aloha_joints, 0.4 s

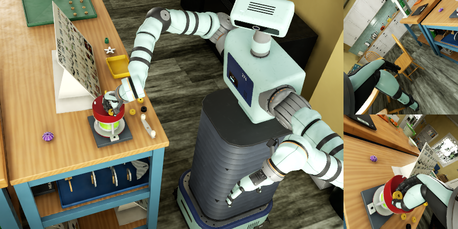R joints 122 27 -109 71 132 -112 165, 587 -71 155, 0 0 -100, 41 -91 0, 18, tips 13 25 104, 21 55 105, 6 57 105. L joints -27 84 66 123 122 -100 53, 357 449 248, 0 0 -100, -100 0 0, 81, tips 13 10 103, 18 -89 104, 3 -90 105. Torso joints 211. Base. Camera 841 877 1188, -32 -61 -73, -92 39 8
[-0.472, 1.460, 1.156, 2.147, 2.127, -1.743, 0.931, 1.00, 0.013, 0.010, 0.103, 0.018, -0.089, 0.104, 0.003, -0.090, 0.105, 2.129, 0.468, -1.901, 1.242, 2.295, -1.949, 2.873, 0.23, 0.013, 0.025, 0.104, 0.021, 0.055, 0.105, 0.006, 0.057, 0.105, 0.211, 0.000, 0.000, 0.000]

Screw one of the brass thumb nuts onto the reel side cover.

[-0.471, 1.461, 1.153, 2.144, 2.126, -1.741, 0.928, 1.00, 0.013, 0.010, 0.103, 0.018, -0.089, 0.104, 0.003, -0.090, 0.105, 2.025, 0.701, -1.715, 1.576, 1.822, -1.685, 2.368, 0.28, 0.013, 0.024, 0.104, 0.021, 0.059, 0.105, 0.005, 0.059, 0.105, 0.211, 0.000, 0.000, 0.000]
